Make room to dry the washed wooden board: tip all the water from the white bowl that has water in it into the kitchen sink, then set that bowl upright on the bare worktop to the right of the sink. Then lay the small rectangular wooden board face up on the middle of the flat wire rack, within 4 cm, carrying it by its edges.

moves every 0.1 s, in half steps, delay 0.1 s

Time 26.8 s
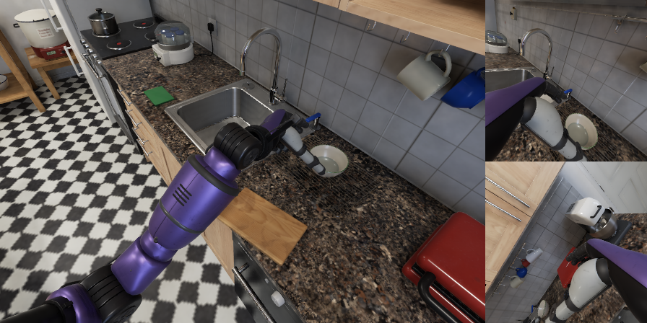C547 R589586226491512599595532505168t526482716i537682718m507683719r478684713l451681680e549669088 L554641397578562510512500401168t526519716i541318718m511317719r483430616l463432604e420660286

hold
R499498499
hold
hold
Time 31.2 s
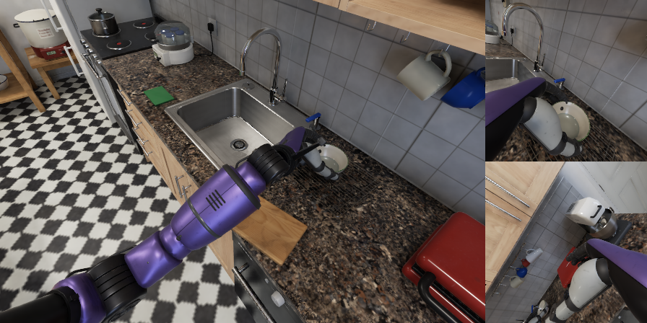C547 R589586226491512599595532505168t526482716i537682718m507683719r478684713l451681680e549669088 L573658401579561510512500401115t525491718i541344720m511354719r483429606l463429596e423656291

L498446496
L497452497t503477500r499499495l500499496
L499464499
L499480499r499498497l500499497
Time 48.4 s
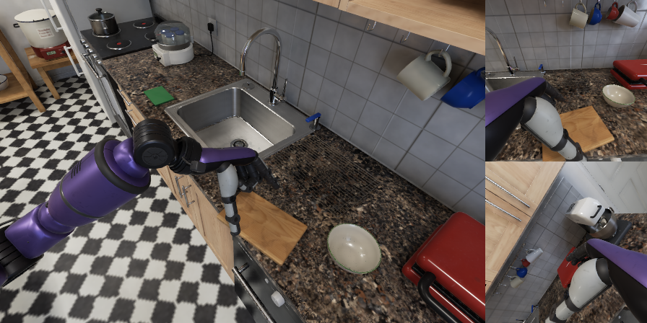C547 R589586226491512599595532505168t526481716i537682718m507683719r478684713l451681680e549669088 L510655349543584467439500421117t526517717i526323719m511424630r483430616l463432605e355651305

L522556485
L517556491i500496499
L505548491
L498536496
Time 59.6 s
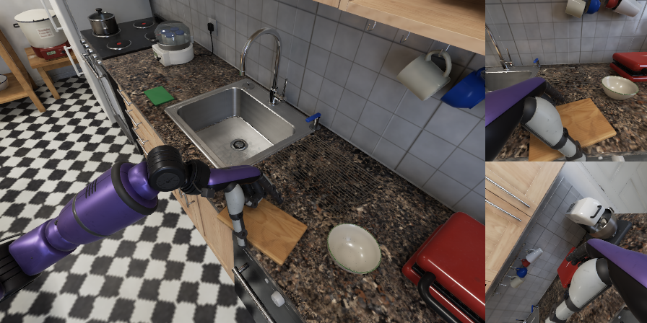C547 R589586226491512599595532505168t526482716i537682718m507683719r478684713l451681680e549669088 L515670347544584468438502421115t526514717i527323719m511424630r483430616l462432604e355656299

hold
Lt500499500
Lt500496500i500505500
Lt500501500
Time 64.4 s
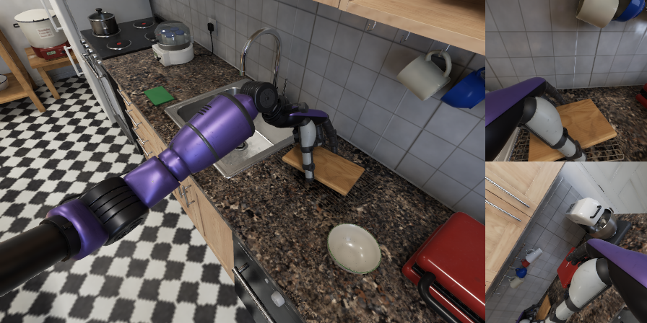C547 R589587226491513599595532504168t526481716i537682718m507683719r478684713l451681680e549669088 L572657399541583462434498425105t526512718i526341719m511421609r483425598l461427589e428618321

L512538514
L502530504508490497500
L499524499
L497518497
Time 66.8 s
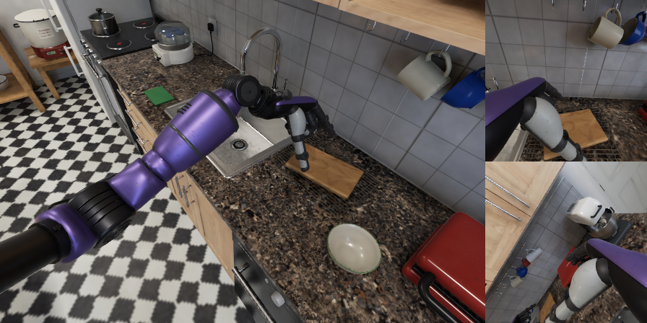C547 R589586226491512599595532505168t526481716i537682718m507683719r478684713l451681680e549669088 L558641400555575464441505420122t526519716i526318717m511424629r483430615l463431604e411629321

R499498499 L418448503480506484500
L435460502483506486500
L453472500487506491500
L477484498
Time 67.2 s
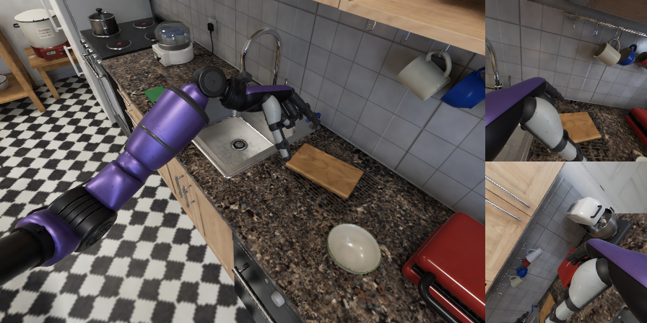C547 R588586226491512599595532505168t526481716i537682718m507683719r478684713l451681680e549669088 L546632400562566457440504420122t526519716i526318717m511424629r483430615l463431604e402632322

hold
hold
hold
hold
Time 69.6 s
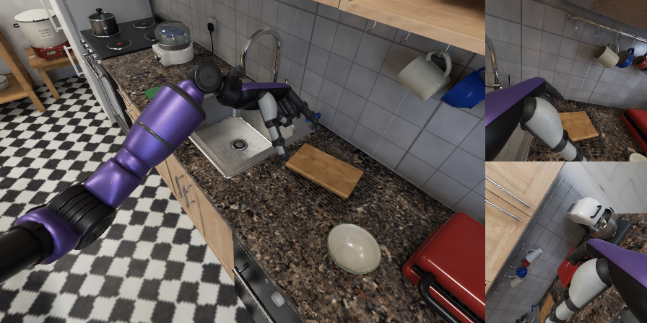C547 R589586226491512599595532505168t526481716i537682718m507683719r478684713l451681680e549669088 L544631400561564454439502421122t526519716i526318717m511424629r483430615l463431604e401631322

hold
hold
hold
hold
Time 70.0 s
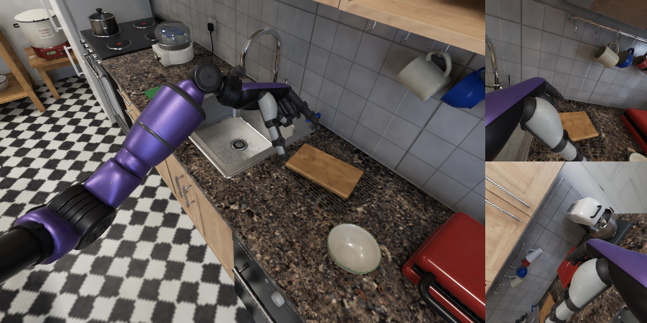C547 R589586226491512599595532505168t526481716i537682718m507683719r478684713l451681680e549669088 L544631400561564454439502421122t526519716i526318717m511424629r483430615l463431604e401631322

hold
hold
hold
hold
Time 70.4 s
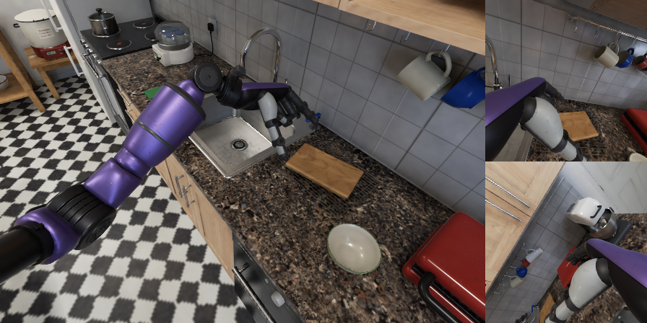C547 R589586226491512599595532505168t526481716i537682718m507683719r478684713l451681680e549669088 L544631400561564454439502421122t526519716i526318717m511424629r483430615l463431604e401631322

hold
hold
hold
hold
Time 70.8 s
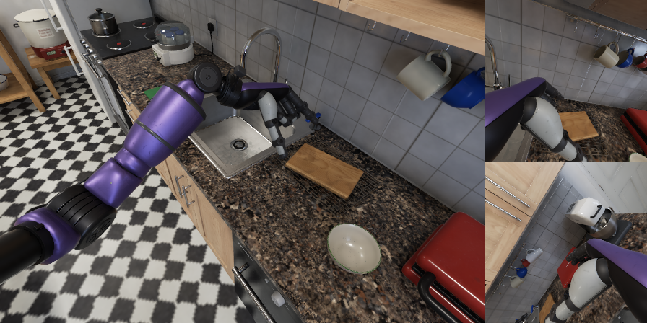C547 R589586226491512599595532505168t526481716i537682718m507683719r478684713l451681680e549669088 L544631400561564454439502421122t526519716i526318717m511424629r483430615l463431604e401631322

hold
hold
hold
hold
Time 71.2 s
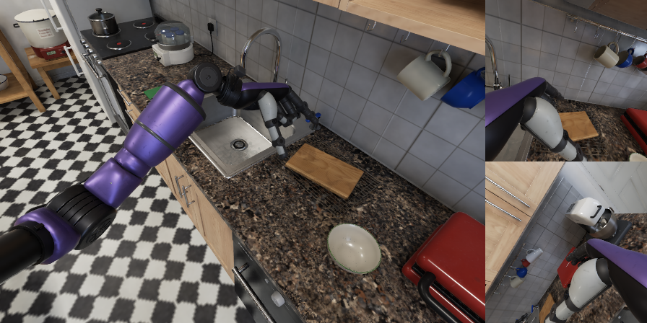C547 R589586226491512599595532505168t526481716i537682718m507683719r478684713l451681680e549669088 L544631400561564454439502421122t526519716i526318717m511424629r483430615l463431604e401631322

done
